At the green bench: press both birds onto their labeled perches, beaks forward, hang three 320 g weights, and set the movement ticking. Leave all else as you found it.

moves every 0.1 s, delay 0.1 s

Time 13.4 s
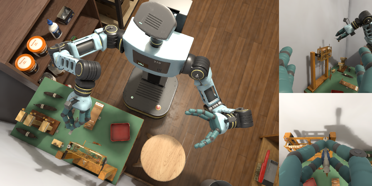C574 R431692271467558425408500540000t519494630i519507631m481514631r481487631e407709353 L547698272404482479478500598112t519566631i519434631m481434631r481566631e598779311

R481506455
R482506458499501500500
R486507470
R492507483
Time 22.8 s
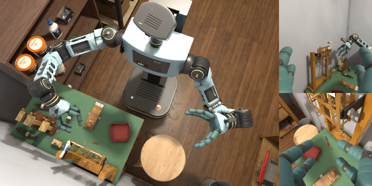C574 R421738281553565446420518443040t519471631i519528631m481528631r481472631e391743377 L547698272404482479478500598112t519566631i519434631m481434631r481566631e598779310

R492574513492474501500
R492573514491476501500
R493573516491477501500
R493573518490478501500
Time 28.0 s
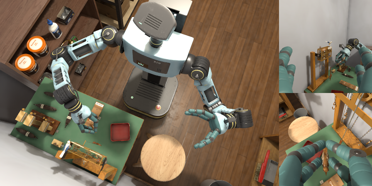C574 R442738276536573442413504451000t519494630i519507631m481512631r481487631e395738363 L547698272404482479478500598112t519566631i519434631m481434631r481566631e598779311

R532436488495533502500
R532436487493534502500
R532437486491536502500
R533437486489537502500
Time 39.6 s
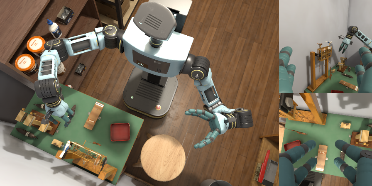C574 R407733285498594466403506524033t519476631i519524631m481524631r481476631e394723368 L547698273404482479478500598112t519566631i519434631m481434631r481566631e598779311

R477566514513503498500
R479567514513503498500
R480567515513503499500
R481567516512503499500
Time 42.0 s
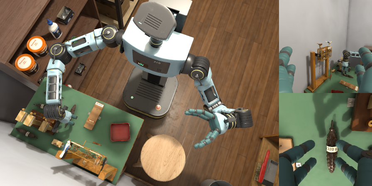C574 R395795295500600501406500533036t519474631i519526631m481525631r481474631e392742371 L547698272404482479478500598112t519566631i519434631m481434631r481566631e598779311

R503513500
R499508502
R497504502
R495503503m500501501
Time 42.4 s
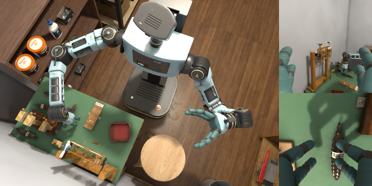C574 R395798295500600500405500532037t519474631i519526631m481525630r481474631e392743371 L547698273404482479478500598112t519566631i519434631m481434631r481566631e598779311

R492503504
R490502504m500504502
R489502505m500506502
R488501505m500507502
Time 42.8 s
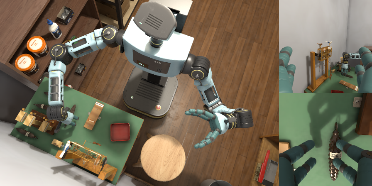C574 R393798296499600500405499532037t519474631i519526631m481523630r481474631e392743372 L547698273404482479478500598112t519566631i519434631m481434631r481566631e598779311

R487500506m500505502
R488502506m500502501
R490505505m500499500
R493511503m500497499
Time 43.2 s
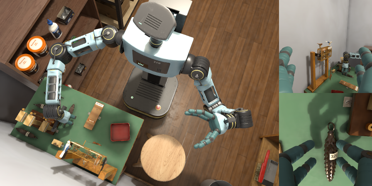C574 R388799297500600500405500532037t519474631i519526631m481529632r481474631e391743374 L547698272404482479478500598112t519566631i519434631m481434631r481566631e598779311

R496514502
R499511501
hold
hold
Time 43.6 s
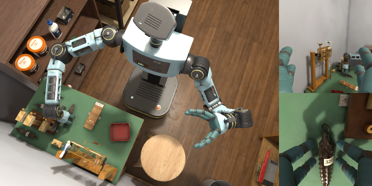C574 R387803298500600500405500532037t519474631i519526631m481527631r481474631e392744374 L547698272404482479478500598112t519566631i519434631m481434631r481566631e598779311

hold
hold
Rt500505500i500495500m500495500r500505500
hold
Rt500505500i500495500m500495500
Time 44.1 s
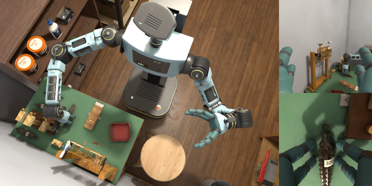C574 R387803298500600500405500532030t519477631i519523631m481523631r481477631e392744374 L547698273404482479478500598112t519566631i519434631m481434631r481566631e598779311

Rt500505500i500495500m500495500r500505500
Rt500505500i500495500m500495500r500505500
Rt500505500i500495500m500495500
Rt500505500i500495500m500499500r500505500
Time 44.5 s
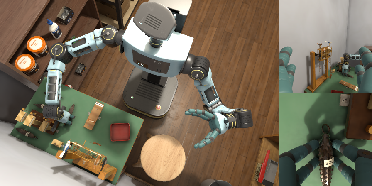C574 R387803298500600500405500532019t519483631i519518631m481519631r481482631e392744374 L547698273404482479478500598112t519566631i519434631m481434631r481566631e598779311

Rt500505500i500495500r500499500
Rt500505498i500491497m500490497r500509497
R500500501t500517491i500473486m500470485r500528486
Rt500528483i500459471m500456471r500542472
Rt500530481i500456466m500454466r500545467
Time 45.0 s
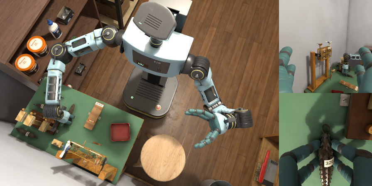C574 R387803298500600500405500532013t519486630i519515631m481517631r481484631e392744374 L547698272404482479478500598112t519566631i519434631m481434631r481566631e598779311

Rr500544467
R500498501
R500491501
R500481501
R507470498496500500500
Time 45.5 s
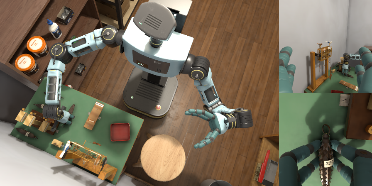C574 R387801298500600500405500532012t519487630i519515630m481517631r481484630e391743374 L547698272404482479478500598112t519566631i519434631m481434631r481566631e598779311

R518462492489499501500e496488509
R531460485481498502500e495489516
R541460480473497503500e494489523
R547461478468496503500e495495525
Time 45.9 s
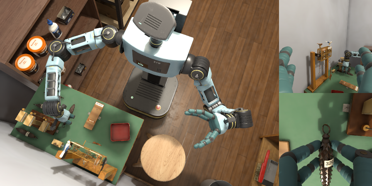C574 R395788293498598480405504530012t519487630i519515630m481517631r481484630e390739380 L547698273404482479478500598112t519566631i519434631m481434631r481566631e598779311

R550461477465495502500e496496524
R551460477465495501500
R550459477464494500500
R549459477464493499500
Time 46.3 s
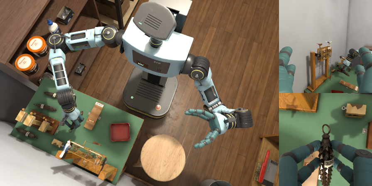C574 R410776285497585447403511523012t519487630i519515630m481517631r481484630e388738387 L547698273404482479478500598112t519566631i519434631m481434631r481566631e598779310

R547458476464492498500
R541462474467492498500
R531469473473493498500
R518481473481495498500
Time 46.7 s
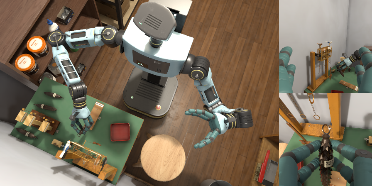C574 R426762275504556417402519508012t519487630i519515630m481517631r481484630e389740388 L547698273404482479478500598112t519566631i519434631m481434631r481566631e598779310

R504493474
R496500480
R495502488t500528483i500457466m500455466
hold
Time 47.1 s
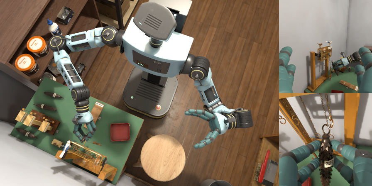C574 R428759266508546411402521503012t519487630i519515630m481517631r481484630e389742383 L547698272404482479478500598112t519566631i519434631m481434631r481566631e598779310

hold
hold
hold
R499501498499499500500
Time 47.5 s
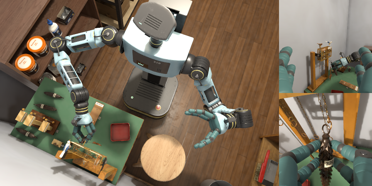C574 R427760266508546411402521503012t519487630i519515630m481517631r481484630e389743383 L547698272404482479478500598112t519566631i519434631m481434631r481566631e598779310

R498503494
R498504493
R498504494499500501500
R497505495497500502500
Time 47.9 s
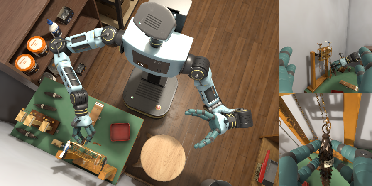C574 R427761263508545411402521502012t519487630i519515630m481517631r481484630e390743381 L547698272404482479478500598112t519566631i519434631m481434631r481566631e598779310

R497506495494500503500
R497507494490500504500
R497507494486500506500
R499506495485500507500
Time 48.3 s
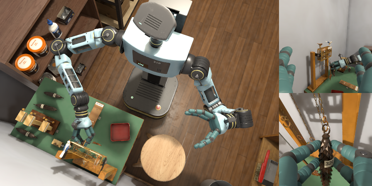C574 R425764261506536407401517500012t519487630i519515630m481517631r481484630e390747382 L547698272404482479478500598112t519566631i519434631m481434631r481566631e598779310

R502506495485499507500e510537504
R504503494485499506500e525567504
R499504495485500506500e540585507
R494505496484501506500t499526485r500544466e549583508
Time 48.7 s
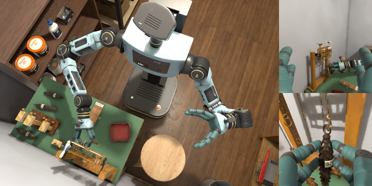C574 R426765258506519402401509496012t519487629i519516631m481517631r481484630e397765383 L547698273404482479478500598112t519566631i519434631m481434631r481566631e598779310

R493506496485502507500e550567506
R494505497487502506500e540545503
Re524524501
hold
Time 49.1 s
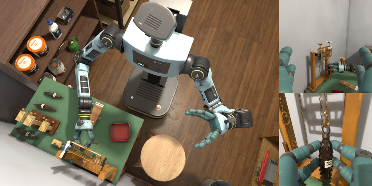C574 R424767257504503400400502496012t518487629i519515630m481517631r481484630e411783385 L547698272404482479478500598112t519566631i519434631m481434631r481566631e598779311

hold
hold
Rt500521490i500464477m500463477r500536478
R500500501t500508497i500486494m500486494r500514494
Rt500499500i500501500m500501500r500499500
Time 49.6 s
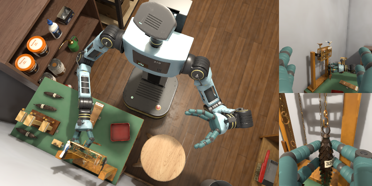C574 R424767257503503400400502497013t518486630i519515630m481517631r481484630e411784385 L547698272404482479478500598112t519566631i519434631m481434631r481566631e598779311

Rt500497500i500503500m500503500r500497500
Rt500495500i500505500m500504500r500495500
Rt500493500i500506500m500505500r500494500
Rt500493501i500506500
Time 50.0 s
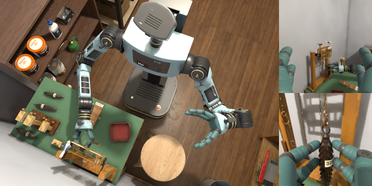C574 R424767257503503400400502497021t518482630i519519631m481521631r481480631e411784385 L547698272404482479478500598112t519566631i519434631m481434631r481566631e598779311

Ri500504500m500502500
hold
hold
hold
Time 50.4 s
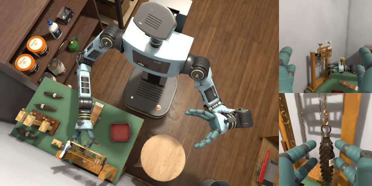C574 R424767257503503400400502497032t518476631i519524631m481524631r481476631e411784385 L547698272404482479478500598112t519566631i519434631m481434631r481566631e598779311

R500499513e504505511
R500498527e507509523
R499498542e511511538
R495497550501500499500e513509545
